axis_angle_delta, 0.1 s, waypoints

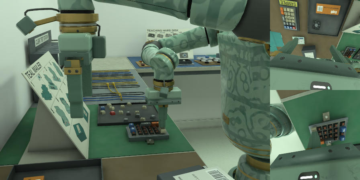R 375 7 49, 1 0 -100, 99 12 1, 0. L 575 385 257, 0 0 -100, 0 -100 0, 110. Base. Camera 495 866 408, -3 -96 -27, -100 3 0

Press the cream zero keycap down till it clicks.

right position: 0.0 0.1 -0.1; rotation: 0.01 -0.04 -1.00 0.5
left position: 0.0 0.1 -0.1
base: 0.0 -0.1 0.0
